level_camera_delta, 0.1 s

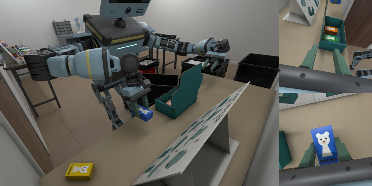R -7 355 458, 18 96 -19, -69 -1 -73, 43. L 397 306 791, -64 46 -61, -69 1 73, 38. Base. Camera 478, -3 50 87, 100 5 0

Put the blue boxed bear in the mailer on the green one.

R543500555501502499496 L500501500 B500500500
